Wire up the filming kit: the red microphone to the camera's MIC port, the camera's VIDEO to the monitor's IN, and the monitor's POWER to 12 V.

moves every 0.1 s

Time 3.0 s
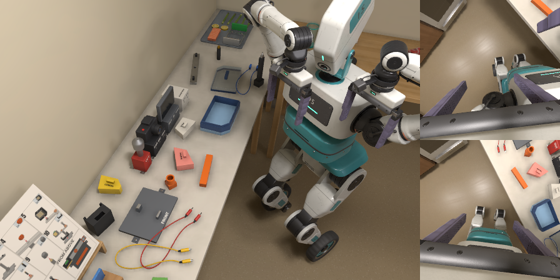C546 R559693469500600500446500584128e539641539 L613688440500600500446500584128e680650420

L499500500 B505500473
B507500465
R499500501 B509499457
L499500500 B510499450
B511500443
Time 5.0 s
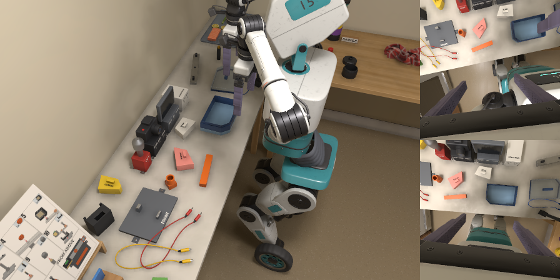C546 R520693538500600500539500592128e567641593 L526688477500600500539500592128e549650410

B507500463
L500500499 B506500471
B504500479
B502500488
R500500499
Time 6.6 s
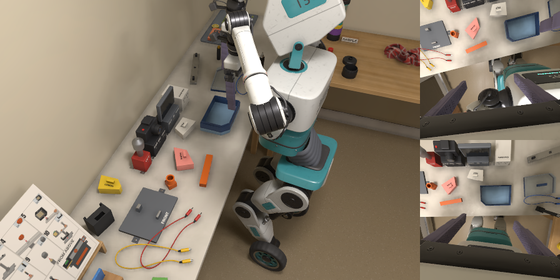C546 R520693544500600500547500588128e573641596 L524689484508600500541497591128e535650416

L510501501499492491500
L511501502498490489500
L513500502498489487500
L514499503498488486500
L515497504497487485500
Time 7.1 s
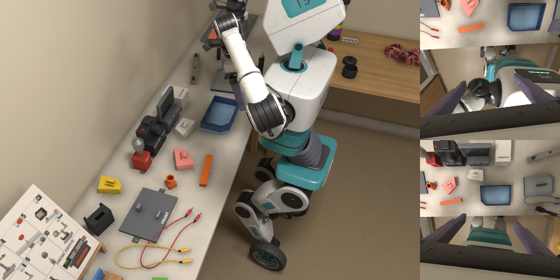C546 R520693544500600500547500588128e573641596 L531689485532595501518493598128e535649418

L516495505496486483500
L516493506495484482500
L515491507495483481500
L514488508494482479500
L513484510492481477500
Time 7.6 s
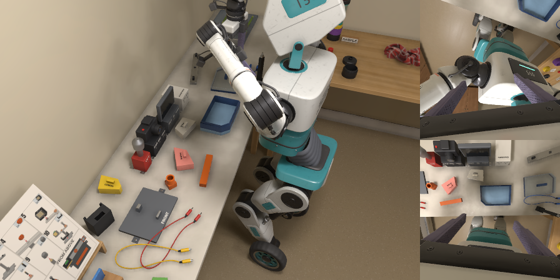C546 R520693544500600500547500588128e573641596 L539684489564577508485503599128e533648420

L511481512491480476500
L507478514490480475500
L502476515488479474500
L497476516487479474500
L493477516485479474500
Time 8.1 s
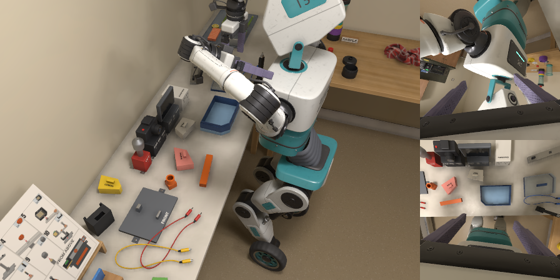C546 R520693544500600500547500588128e573641596 L541671497587542525457539582128e531646423

L489479516483480474500
L485482516482481474500
L482486515481481474500
L481491513479482475500
L480496512477484476500e499499503
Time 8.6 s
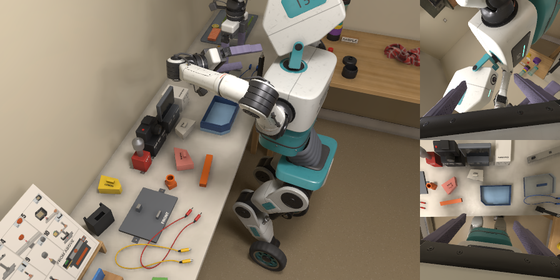C546 R520693544500600500547500588128e573641596 L531663505587512548465584543128e530644426

L479501512475486476500e497500502
L479506511474486475500e498500501
L481510509473487475500e500499500
L481514508472487475500e500500500
L481518508471487474500e500500500
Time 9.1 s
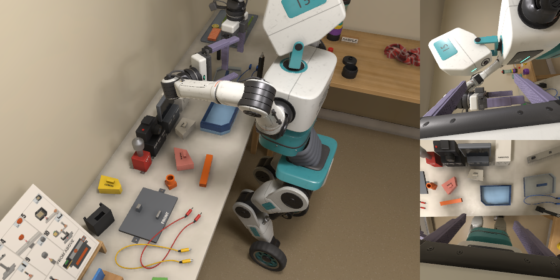C546 R520693544500600500547500588128e573641596 L520669510575501566508599489128e529644426

L480521507471487473500e500500499
L478525506471486473500e500501499
L474530506471484472500e501502498
L468536505471480471500e502502496
L457544503470474470500e503503494
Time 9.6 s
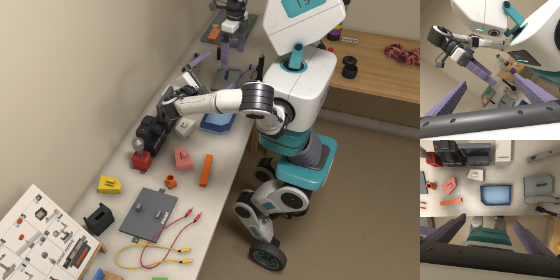C546 R520693544500600500547500588128e573641596 L505686514551507586566561456128e529645425

L444553497471467470500e505504492
L434559488475462474500e506505490
L430560477478461480500e506506489
L431560466480461485500e506506489
L434559454482462489500e507506489
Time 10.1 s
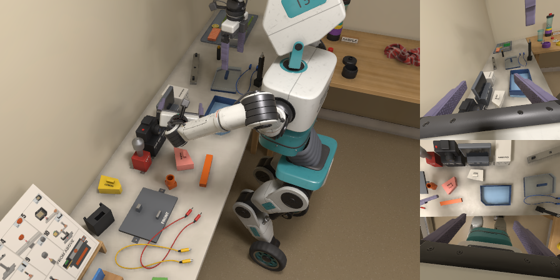C546 R520693544500600500547500588128e573641596 L468718501492536593599512504128e531649419

L439558443483462491500e507507490
L446557433483462492500e507507490
L456554427483464493500e507507490
L465550422482466495500e506507491
L474545420481468497500e506506492
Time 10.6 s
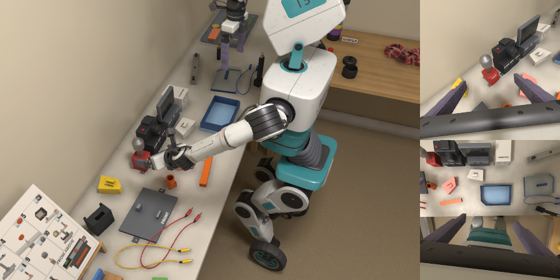C546 R520693544500600500547500588128e573641596 L444748462446564554577510564128e534653413

L483538421480472499500e507506492
L491530424478476501500
L497521429476481503500
L502513434474485503500e507506493
L505504440473489503500e507506493
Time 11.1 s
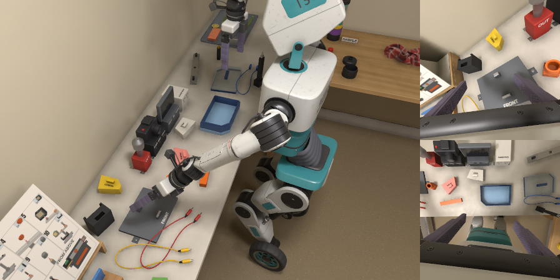C546 R520693544500600500547500588128e573641596 L442761422432574500547544577128e538657409

L508497446471492502500e507505494
L510491451470494501500e506506494
L512486454469496498500e506506494
L516484456469496494500e505507493
L521486459471496489500e503509493
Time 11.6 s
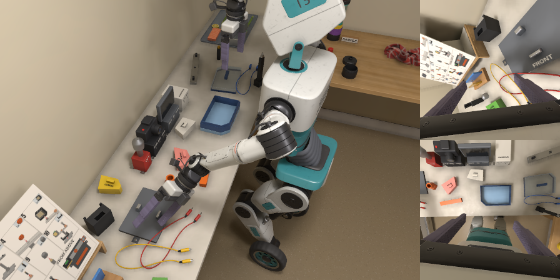C546 R520693544500600500547500588128e573641596 L449755396438563454545577545128e541661405

L524493467477496484500e501509493
L524502477485497480500e499509494
L522510488493499477500e497509495
L518516500500502476500e495509495
L514518509505504478500e494508496
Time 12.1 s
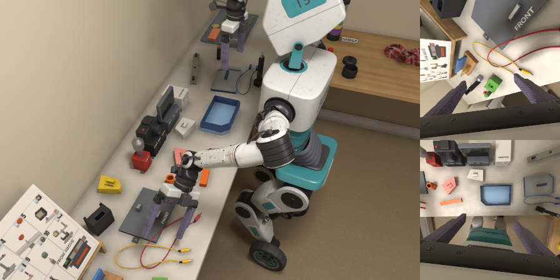C546 R520693544500600500547500588128e573641596 L461759389465574443574559532128e541666402

L511518517509506480500e494508497
L509517524512508481500e495507497
L505514529514510483500
L502511533516511486500
L501508536517512489500e496506497
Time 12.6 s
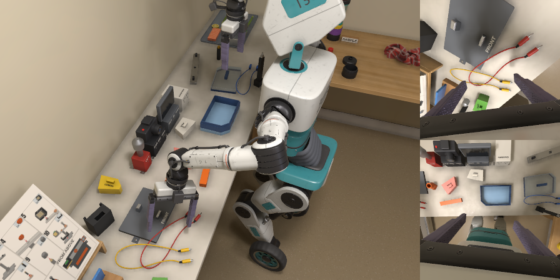C546 R520693544500600500547500588128e573641596 L464767404484594469593525528128e538670400

L499503538517513491500e496504498
L497500538517514493500e495505499
L496497536517514494500e496505499
L497494533516514496500e497504499
L498492529515514497500e498502499
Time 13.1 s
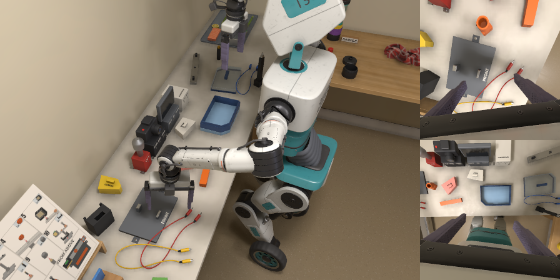C546 R520693544500600500547500588128e573641596 L463765424492600503599508506128e535673399

L498491523513514498500e498500500
L500491517510514499500e499499501
L502492511508513499500e499498501
L504493506506513499500e499497502
L505495502505513499500e499495503
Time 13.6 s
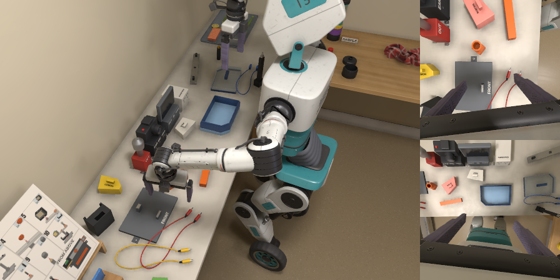C546 R520693544500600500547500588128e573641596 L464761431498598521598506482128e535672400

L506496498503512499500e500495503
L508496495502511498500e500495503
L508496493501510498500e500494503
L508497492501510498500e500493503
L509498492500509498500e500493504
